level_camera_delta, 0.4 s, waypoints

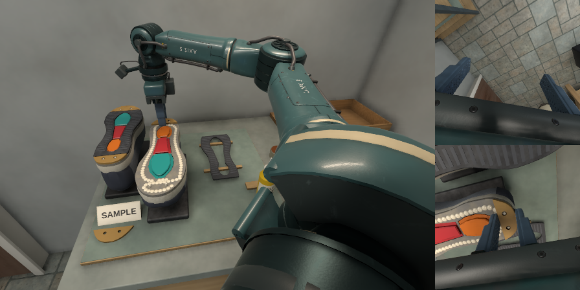R -158 310 535, 0 100 0, -14 0 99, 26. L -508 178 -84, 0 100 0, -56 0 -83, 110. Base. Head -56 37. Camera 470, 0 60 80, 100 0 0

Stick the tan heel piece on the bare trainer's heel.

R500501500500500500515 L500500500 B500500500 E500500
